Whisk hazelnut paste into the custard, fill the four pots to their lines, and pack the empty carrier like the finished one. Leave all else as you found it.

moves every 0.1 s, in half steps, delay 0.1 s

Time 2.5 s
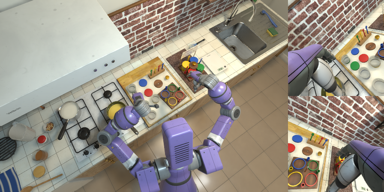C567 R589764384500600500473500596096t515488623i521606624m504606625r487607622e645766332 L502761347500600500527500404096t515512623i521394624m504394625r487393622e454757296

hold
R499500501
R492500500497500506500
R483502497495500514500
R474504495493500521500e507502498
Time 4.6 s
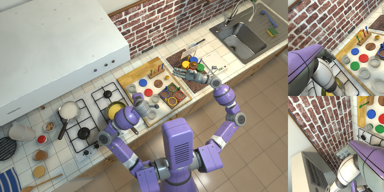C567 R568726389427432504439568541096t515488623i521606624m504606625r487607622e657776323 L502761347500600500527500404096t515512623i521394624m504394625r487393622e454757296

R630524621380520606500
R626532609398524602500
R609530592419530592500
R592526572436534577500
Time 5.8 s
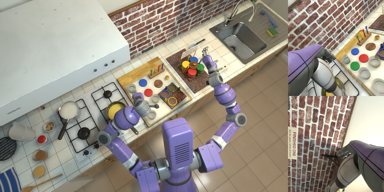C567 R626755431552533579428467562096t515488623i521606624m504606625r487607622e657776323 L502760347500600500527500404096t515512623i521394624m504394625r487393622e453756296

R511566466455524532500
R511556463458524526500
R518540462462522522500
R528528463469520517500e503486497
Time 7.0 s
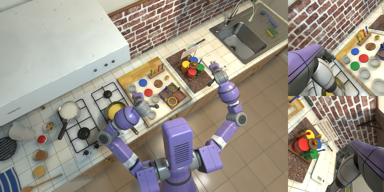C567 R638776412548584523467493594096t515488623i521606624m504606625r487607622e656773323 L502760347500600500527500404096t515512623i521394624m504394625r487393622e454756296

hold
L479500499504496504500e484490479
L456502496511492508500e464488454
L429502493519486512500e452482431
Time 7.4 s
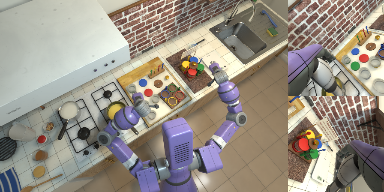C567 R638776413548584523467493594096t515488623i521606624m504606625r487607622e656773324 L500760347499600501527501404096t515512623i521394624m504394625r487393622e453756295

L412504493523484514500e447488417
L405500494521482515500e451484410
L401506496517482517500e461500426
L400504497512480514500e470514445
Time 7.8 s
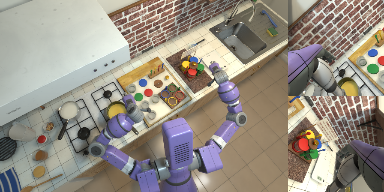C567 R638776412548584523467493594096t515488623i521606624m504606625r487607622e656773324 L483761346489598515537518409096t515512623i521394624m504394625r487393622e442753278

L400504497504480513500
L398504499499480513500
L400504500493482510500
L395504501486482509500
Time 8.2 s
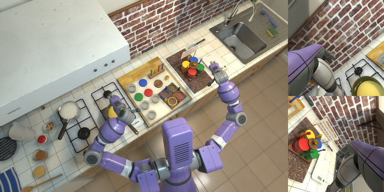C567 R638776412548584523467493594096t515488623i521606624m504606625r487607622e656773324 L461762346477596517547526416096t515512623i521394624m504394625r487393622e437756269

L397504503480480506500e498496493
L397504503475480506500
L400502503472480503500
L404504504470482502500
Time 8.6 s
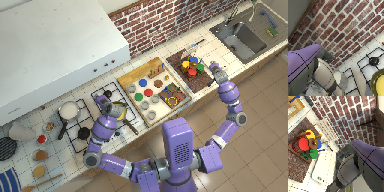C567 R638776412548584523467493594096t515488623i521606624m504606625r487607622e656773324 L439762345471596500557517420096t515512623i521394624m504394625r487393622e436756267

L404504504470482502500
L407504504469482503500
L404504504469482503500
L408504506472482503500
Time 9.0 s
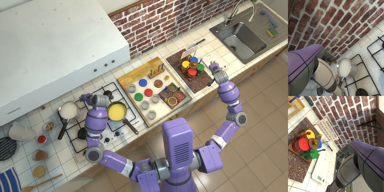C567 R638776412548584523467493594096t515488623i521606624m504606625r487607622e656773324 L419763345473593475568500427096t515512623i521394624m504394625r487393622e440754274

L410504507472482503500
L425504505476486502500
L446502504482490502500
L473500502
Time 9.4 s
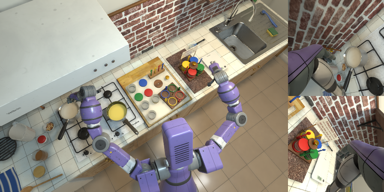C567 R638776412548584523467493594096t515488623i521606624m504606625r487607622e656773324 L401764345477586454576487437096t515512623i521394624m504394625r487393622e449750287

L492498503497500503500
hold
hold
hold
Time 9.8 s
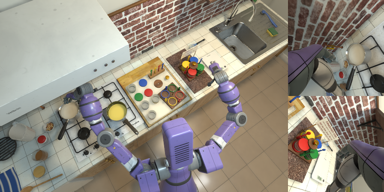C567 R638776412548584523467493594096t515488623i521606624m504606625r487607622e656773324 L397764345477583450578485439096t515512623i521394624m504394625r487393622e454749292

hold
hold
hold
hold
R480500489497498509500 L514504503506506497500
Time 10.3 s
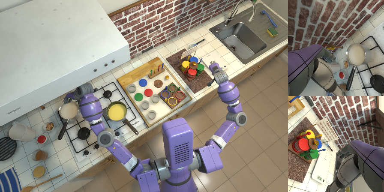C567 R638776412548584523467493594096t515488623i521606624m504606625r487607622e656773324 L397764345477583450578485439096t515512623i521394624m504394625r487393622e453749292

R457500478493494518500 L528508502510514493500
R434498467489492526500 L541512501514522488500e451514441
R422500463486492531500 L552516501515526484500
R415500459485490536500e494494506 L558518501518530484500
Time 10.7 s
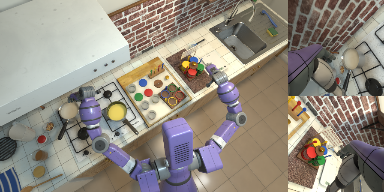C567 R627777407536591520464493593096t515488623i521606624m504606625r487607622e656773324 L403766346476588459569486429096t515512623i521394624m504394625r487393622e447751285

R415502459484490537500 L559516502520530483500
R417500459485490536500 L558516501520528483500
R420502462485490533500 L557516502518528481500
R433502468488492527500 L557518502518530481500
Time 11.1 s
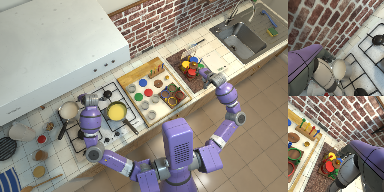C567 R609777398510599512459493591096t515488623i521606624m504606625r487607622e655773325 L416770347479595476551490415096t515512623i521394624m504394625r487393622e439757274

R450502477490494521500 L558518503517530483500
R473500488496496513500 L558518503520530483500
L557516502520530483500e482524461
R500500500 L554518502520528483500e485518461
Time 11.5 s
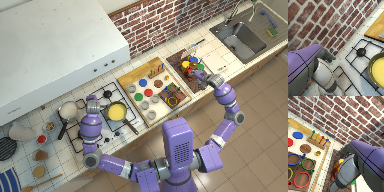C567 R599777394497600507457493590096t515488623i521606624m504606625r487607622e654774326 L430774348488599495528498404096t515512623i521394624m504394625r487393622e433764264

L552518504517526483500e488520466
L544516504514524486500
L534510502511518489500
L517506500506510494500
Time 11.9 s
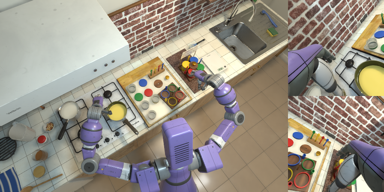C567 R599777394497600506457493590096t515488623i521606624m504606625r487607622e654774326 L439777349497600505513506401096t515512623i521394624m504394625r487393622e431767259

L506502500
hold
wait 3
L499500499
hold
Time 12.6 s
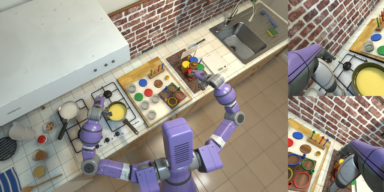C567 R599777394497600507457493590096t515488623i521606624m504606625r487607622e654774326 L440777349499600507510507401096t515512623i521394624m504394625r487393622e431768258

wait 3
B500498501
B500496502
L500500500 B501494502
B501492503
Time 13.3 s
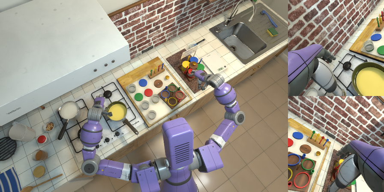C567 R600777394497600507456493590096t515488623i521606624m504606625r487607622e655774326 L440777349499600507511507401096t515512623i521394624m504394625r487393622e432768258

B501490504
B501488505
B501486506
B501484507
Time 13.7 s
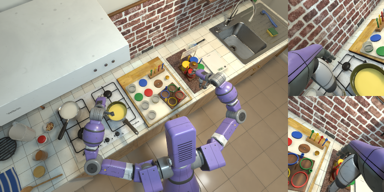C567 R602777397497600507455493589096t515488623i521606624m504606625r487607622e657774329 L443777349499600507512507401096t515512623i521394624m504394625r487393622e435768258

B502482507
B502481508
B502479509
B502477510
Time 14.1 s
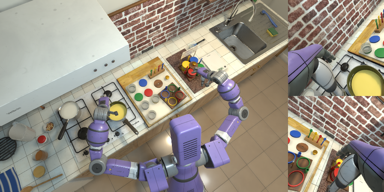C567 R606777401497600506453493588096t515488623i521606624m504606625r487607622e662774334 L448777349499600507514507401096t515512623i521394624m504394625r487393622e442768258

B503475510
B503473511
B503471512
B503470513
